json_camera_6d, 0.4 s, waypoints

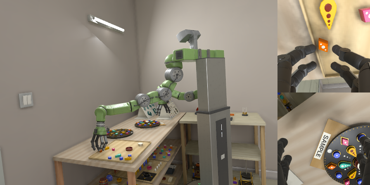R 252 212 1987, 7 99 7, -80 10 -60, 126, tips 18 -74 147, 18 74 147, -18 74 147, -18 -74 147. L -274 384 1318, -5 99 -11, 83 -2 -56, 28, tips 18 22 146, 18 -22 147, -18 -21 147, -18 22 146. Base. Camera 497, -7 -99 -7
{"right": {"position": [0.252, 0.212, 1.987], "rotation": [0.600, 0.015, -0.800, -0.797, 0.104, -0.595], "gripper": 0.126, "thumb": [0.018, -0.074, 0.147], "index": [0.018, 0.074, 0.147], "middle": [-0.018, 0.074, 0.147], "ring": [-0.018, -0.074, 0.147]}, "left": {"position": [-0.274, 0.384, 1.318], "rotation": [0.562, 0.119, 0.818, 0.825, -0.017, -0.565], "gripper": 0.028, "thumb": [0.018, 0.022, 0.146], "index": [0.018, -0.022, 0.147], "middle": [-0.018, -0.021, 0.147], "ring": [-0.018, 0.022, 0.146]}, "base": [0.000, 0.000, 0.000]}

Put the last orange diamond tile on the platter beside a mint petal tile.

{"right": {"position": [0.252, 0.212, 1.987], "rotation": [0.600, 0.016, -0.800, -0.797, 0.103, -0.595], "gripper": 0.126, "thumb": [0.018, -0.074, 0.147], "index": [0.018, 0.074, 0.147], "middle": [-0.018, 0.074, 0.147], "ring": [-0.018, -0.074, 0.147]}, "left": {"position": [-0.259, 0.387, 1.309], "rotation": [0.563, 0.120, 0.818, 0.825, -0.017, -0.565], "gripper": 0.028, "thumb": [0.018, 0.022, 0.146], "index": [0.018, -0.022, 0.147], "middle": [-0.018, -0.021, 0.147], "ring": [-0.018, 0.022, 0.146]}, "base": [0.000, 0.000, 0.000]}
